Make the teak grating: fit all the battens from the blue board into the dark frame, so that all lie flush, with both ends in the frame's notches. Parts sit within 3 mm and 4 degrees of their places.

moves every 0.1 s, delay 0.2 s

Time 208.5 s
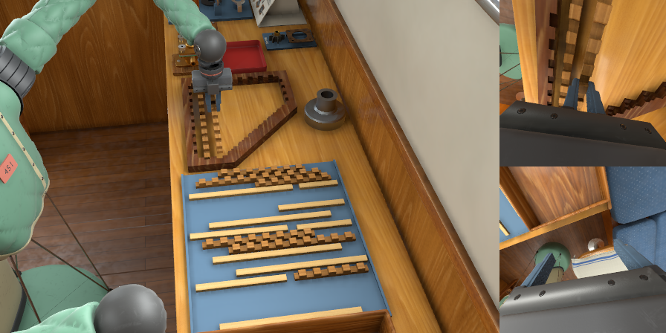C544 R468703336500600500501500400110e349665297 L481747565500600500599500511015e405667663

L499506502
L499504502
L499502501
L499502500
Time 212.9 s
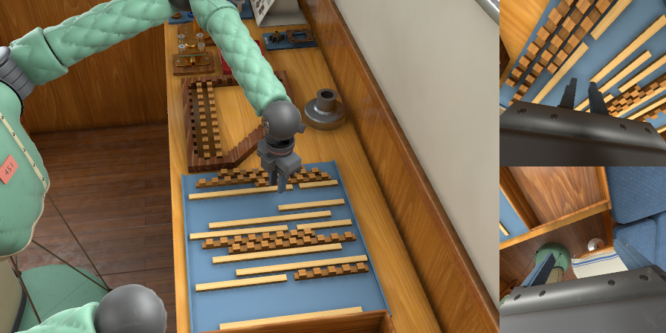C544 R468703336500600500501500400110e348665297 L527743476500600500555500416023e467663582

L524499455499519500500e517519444
L525498455500518499500e514520442
L525499454500517499500e512521437
L525499455500512499500e508519435
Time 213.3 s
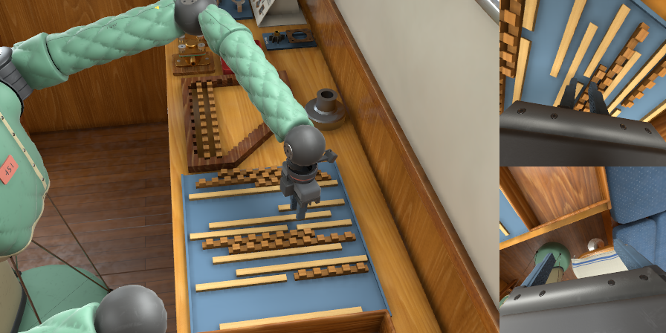C544 R468703336500600500501500400110e348665297 L538743454499600500528500404023e473669559

L524500457500508499500
L521501461
L518503469
L512507480
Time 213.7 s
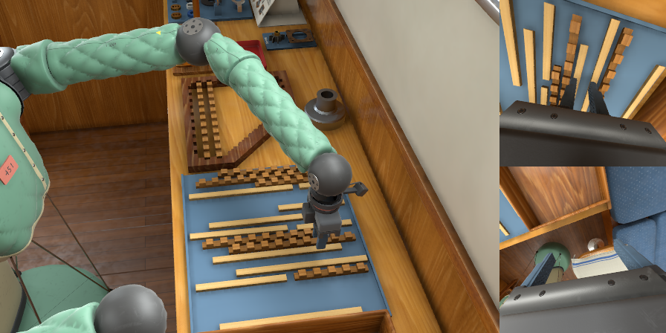C544 R468703336500600500501500400110e348664297 L548744434499600500511500401023e474676534

L506508491
L502504498
L500500501
hold
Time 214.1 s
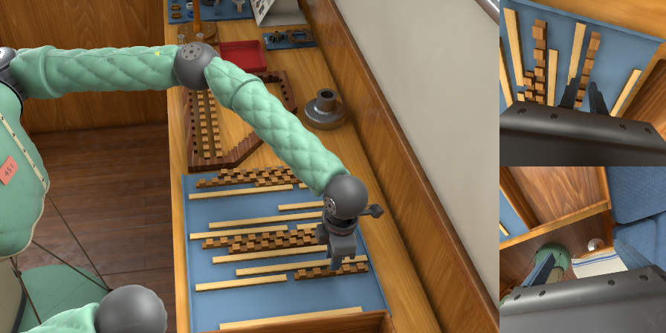C544 R468703336500600500501500400110e348664297 L553747425500600500511500401023e474681525

hold
hold
hold
hold
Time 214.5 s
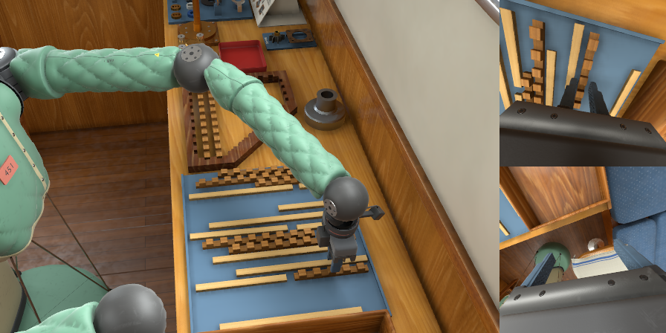C544 R468703336500600500501500400110e348664297 L553747425500600500511500401023e474681525

hold
L498498502
L497497502
hold
hold
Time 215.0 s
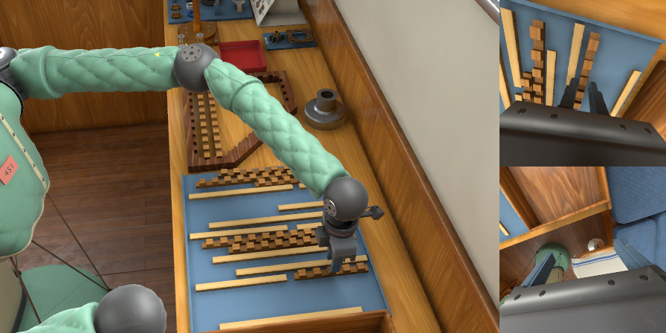C544 R468703336500600500501500400110e348664297 L553747426500600500512500401023e474680526

hold
L499504501e499508487
L499509501
L499510500
L499510500
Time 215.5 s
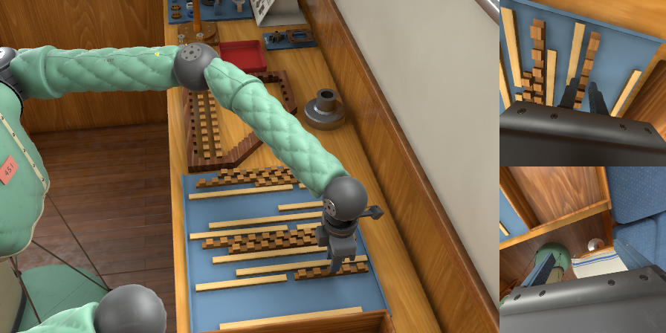C544 R468703336500600500501500400110e348664297 L553749426500600500512500401023e474681525

L498507501
L498504501
hold
L499499501
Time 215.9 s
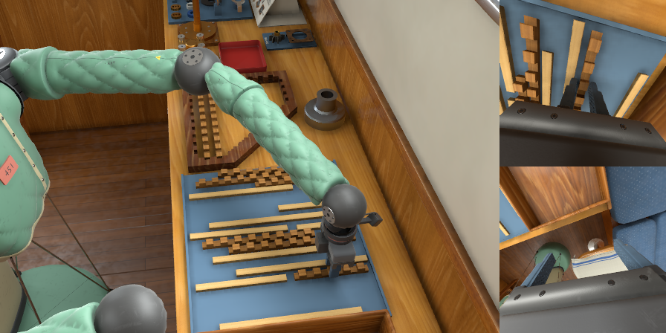C544 R468703336500600500501500400110e348664297 L553753425500600500512500401023e474683525

L499499501500500500477
hold
hold
hold
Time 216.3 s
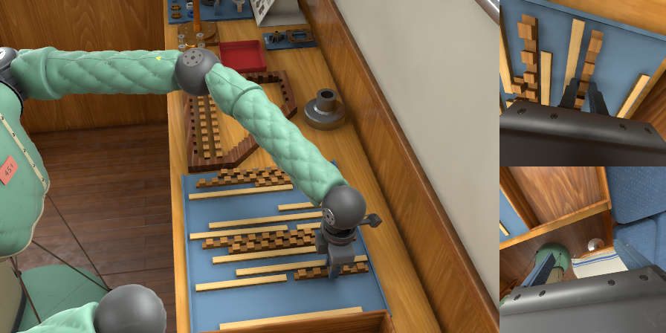C544 R468703336500600500501500400110e348664297 L553754425500600500512500401015e474683525

L499496502
L499490502
L498482502
L497473508e498493497
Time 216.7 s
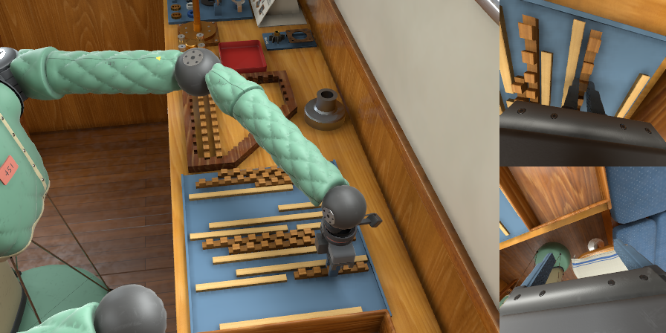C544 R468703336500600500501500400110e348664297 L553752426500600500512500401015e474683525

L496469518500499500500e498487507
L493474534499497500500e500486526
L490484547499494500500e500489542
L490491555500489500500e499493547
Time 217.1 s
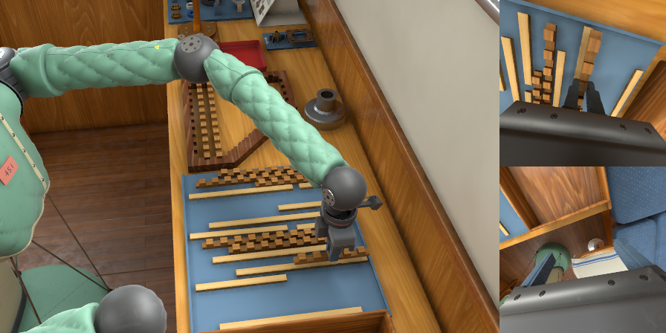C544 R468703336500600500501500400110e348664297 L551741436501600500515500401015e474674535

L490495555500486501500e498495543
L489497555500484501500e496496543
L489498555500482501500e494497543
L489498555500482500500e492497543
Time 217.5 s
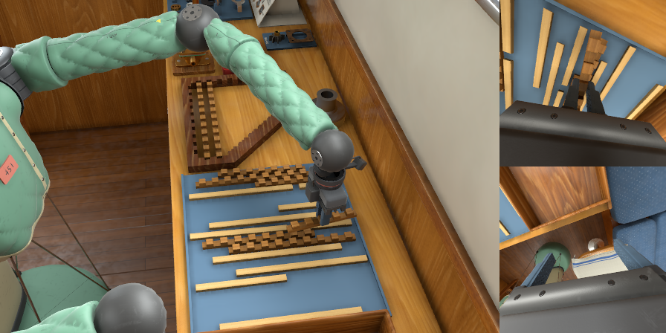C544 R468703336500600500501500400110e348665297 L548739457500600499533499406015e473669560

L489498555500482500500e491497541
L489499555500482501500e489498539
L490499556500482501500e488499538
L490498556500482500500e486498538
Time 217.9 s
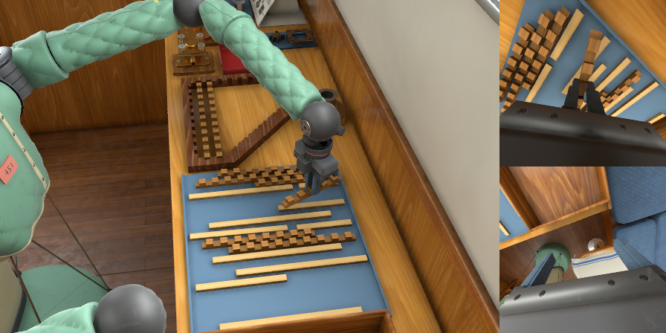C544 R468703336500600500501500400110e348665297 L545739481500600499558499418015e468665582

L489498555500482500500e485499537
L489498555500482500500e484500536
L489499555501482501500e483501534
L489499555501482501500e483501532
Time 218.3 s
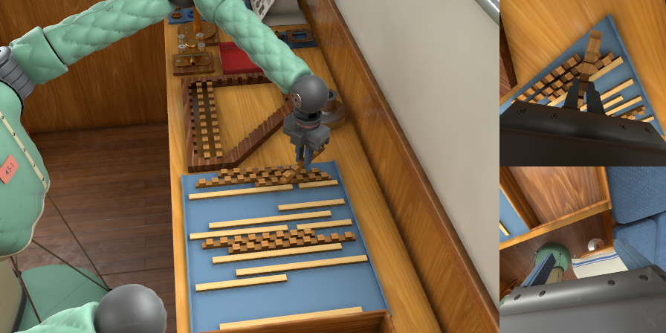C544 R468703336500600500501500400110e348665297 L541739506501600499578499438015e459662602

L490498556500482500500e481502533
L489498556500482500500e479502533
L489500556500482500500e479503531
L489498555500482500500e478502529
